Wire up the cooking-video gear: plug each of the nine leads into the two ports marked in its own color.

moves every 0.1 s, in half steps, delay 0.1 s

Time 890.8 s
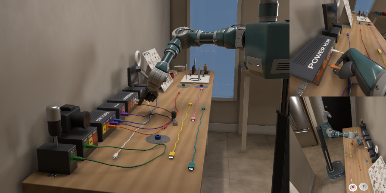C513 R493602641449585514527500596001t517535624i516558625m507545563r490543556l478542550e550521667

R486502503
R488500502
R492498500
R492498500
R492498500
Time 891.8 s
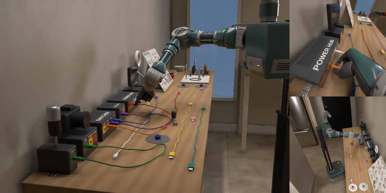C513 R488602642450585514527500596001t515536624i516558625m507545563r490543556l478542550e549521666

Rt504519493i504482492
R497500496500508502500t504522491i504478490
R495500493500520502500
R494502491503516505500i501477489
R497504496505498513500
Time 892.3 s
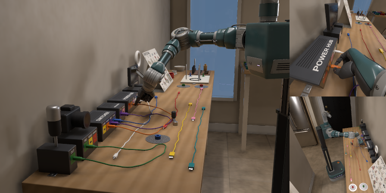C513 R488602642450585517533500595000t516537623i518558625m507545563r490543556l478542550e548522664

R501504504504480511500
R498498511500474498500
R493492507495484485500t505521491i504478490
R490490500494504479500
R491494494497516486500
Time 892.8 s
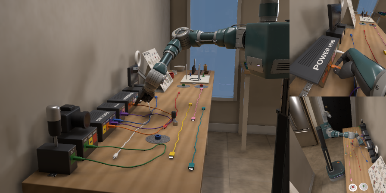C513 R488602643448585512523500597000t515537624i516557625m507545563r490543556l478542550e550521666

R493500493503512504500
R496504499502506512500
R496502501502502510500
hold
hold
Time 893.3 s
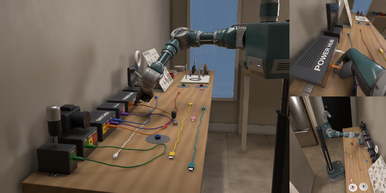C513 R487602642451586516531500595000t515537623i516558625m507545563r490543556l478542550e548522664

R490498502500504502500t506525488i505474487
R488498500500510502500t507533483i507468482
R488498500500510502500t508534482i508467481
R490500500500508502500t508535482i508465480
hold
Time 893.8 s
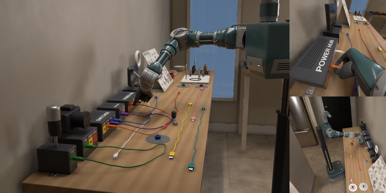C513 R486602642451585518535500594000t515538623i516558625m507545563r490543556l478542550e547522662

hold
Ri508464479
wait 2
R494500501t505518493i503480492
R496500501t500501500i500499500
R498498500t500499500i500501500
R500498500t500498500i500501500
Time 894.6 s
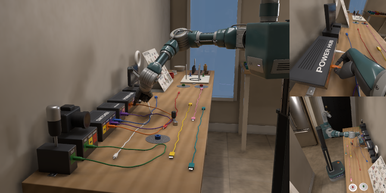C513 R486602642451585519537500593000t513537623i516560625m507545563r490543556l478542550e547522662

R504498499t501498500i500501500
R510496498t501498500i500502500
R512490498t502489500i500509499m500499504r500499504l501498502
R518482496500502500500t501489501i499510500r500499503l501498505
R533474500500506500500i500507500m499499508r500498507l500499504e507484513
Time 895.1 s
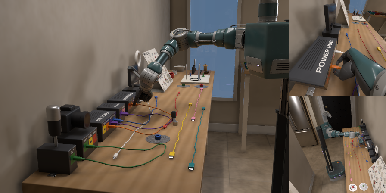C513 R487601642451585519537500593010t514530623i516565625m507544565r490542557l478540551e547522662

R550470506500512500500m499499507r500499504l500499506
R568472525500520500500m500500506
R577478548500526498500m500500502r500500502l501500504
R573486577500534498500m500501502r500500502l501500502
R561492600500538500500r500500502
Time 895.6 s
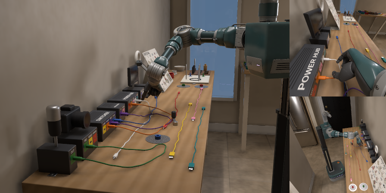C513 R501595649455585526550500587018t514524624i516570625m506543573r490541563l478539559e552519670

R548496619500542500500r500500502
R538498631500542500500
R533498636500540498500e558498546
R531500637500540498500i499500500r500500501e551500539
R529502633500542500500e540504529
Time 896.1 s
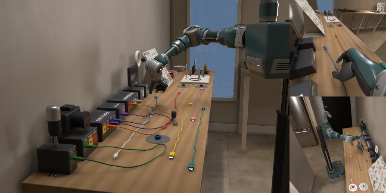C513 R512595682467586539577500564019t514524624i516570625m506544574r490541565l479539559e567519684

R528510629500542500500e526510519
R523522614502540500500e511510506
R519528594502536500500
R509526564502526502500
R505522538500518500500
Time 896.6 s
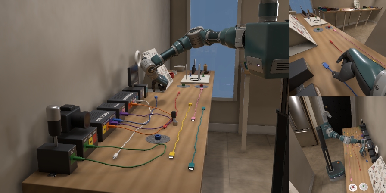C513 R518599711483586548594500534019t514524624i515571625m506544574r490541566l479539559e573521688

R503512514
hold
R504498497500500502500
hold
hold
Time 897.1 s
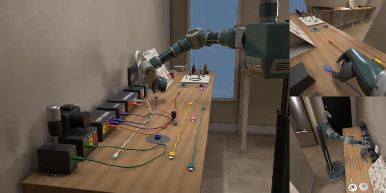C513 R518602714485586549596500529019t514524624i515571625m506544574r490541566l479539559e571522687

R498506509
R494514520
R492526530
R491532535
R494534524
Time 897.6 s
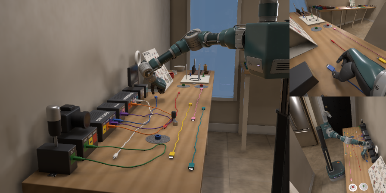C513 R516606719485586549596500529019t514524624i515571625m506544574r490541566l479539559e570524686

R498530511500498500500
R502522500
R504512499
R502504498
Rt500499500
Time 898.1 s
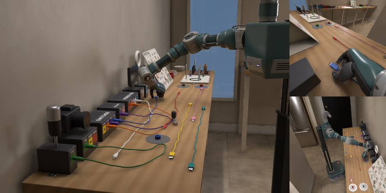C513 R516612721485586549596500529018t515524624i515571625m506544574r490541566l479539559e567528684

hold
Ri500499500
hold
R502502498t500504500i500495500
R497500496
R495500497
Rt500504500i500494500
Rt500503500i500494500
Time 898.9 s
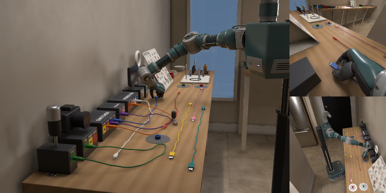C513 R515612721485586549596500529013t515528624i515568626m506544574r490541566l479539559e566528683

Rt499503500
Rt499503500i500493499
Rt500503500i501493499
Rt500501500i500498499
R502498498t500505498i501493498
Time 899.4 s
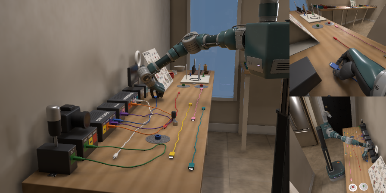C513 R515612721485586549596500529007t515531624i515562626m506544574r490541566l479539559e566528683

R502492498t501515495i503483494m500500497r500500497l500501498
R504484497t502525490i504474489l501500497
R509472496t502517495i503482494m500500497r500500497
R513466495t502512497i499488496m500500497r500500497l501500497
R511476496t506511497m500500497r500500497
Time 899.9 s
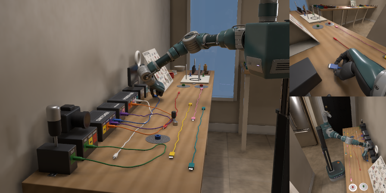C513 R515609721485586549596500530003t512534623i521559625m506544571r490541563l479539557e567526684

Rm500500497l500500498
R504498497m500500497r500500497l500500498
hold
Rt502513496m500500497r500501497l500501498
hold
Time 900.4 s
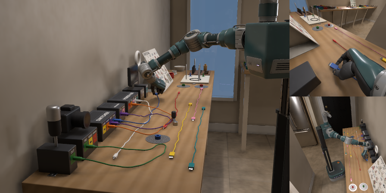C513 R516606721485586549596500529005t516532624i515560625m506544567r490540559l479539554e569525686

R505494495m500500497l500501498
R509490486t501513496r499501499
R513484475502494500500
R517482464502484500500
R518482460502474500500m500501499r500501499l500501499
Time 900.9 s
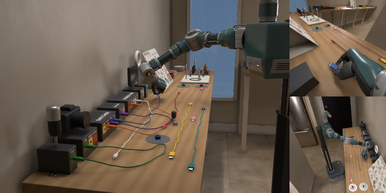C513 R517605718484586549595500531005t516532624i515560625m506544563r490542557l478541551e571524687

R517486460502462500500
R513492465504452499500t502516494i503485494r500501499l500501500
R510496467504448499500t502513496i502488496
R509492465502446500500
R507478462502446498500t502514496i502486495
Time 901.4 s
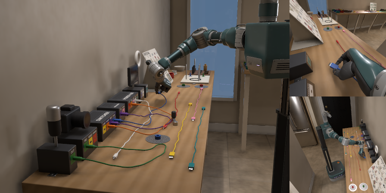C513 R520602709469585543580498561005t516533624i516561625m506545563r490543556l478542551e581522693

R504462460501446496500t502512496i502487495
R500446457499446494500
R488440460498446492500i502487496
R471442465498446492500
R454460474501450494500
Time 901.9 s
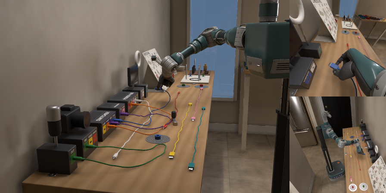C513 R519593699456587524543496590006t516532624i516561625m506545563r490543556l478542551e596521699

R444482485501454496500
R447508492502464498500
R461530498502474500500t501514496i502486495
R479548498500486500500t502517494i503483493
R494554499500494500500t502520493i503480492
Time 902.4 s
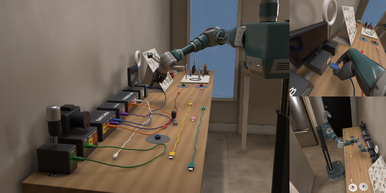C513 R507590695454588509509495599006t516533624i516561625m506545562r490543556l478542551e596521699

R500548498t502518494i503482493
R502534500500500502500t502512496i502488496
R502518498
hold
hold
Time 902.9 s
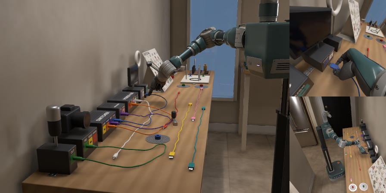C513 R505601695453588508506495600006t515532624i516560625m506545562r490543556l478542551e592522697

hold
R498498500t502515496i503485495
R494500501t502515495
R490500502
R490500502t502515495i502484494
hold
